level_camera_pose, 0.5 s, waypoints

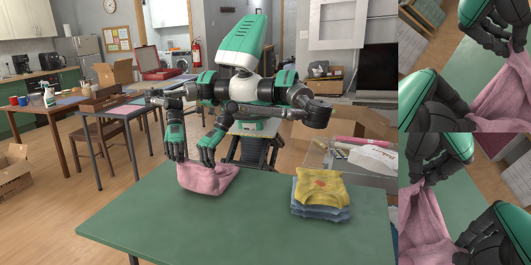R -112 475 1014, 0 100 -3, 3 -3 -100, 1, tips 15 35 125, 20 52 126, 4 50 127, -12 46 122, -28 49 110. L -8 475 955, -1 100 -3, 85 3 53, 0, tips 13 -36 126, 17 -51 125, 3 -49 126, -13 -47 122, -28 -48 109. Base. Camera 628, -3 34 94, 100 9 0
R472619504500600497503497400001t500500500i500500500m500500500r500500500l500500500 L498619489499600497585503553000t500500500i500500500m500500500r500500500l500500500 B500500500

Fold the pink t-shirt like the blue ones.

R472618504499600497503497400000t503524491i500487495m500492496 L498619490499600497585502553000t504475491i502515494m501507496
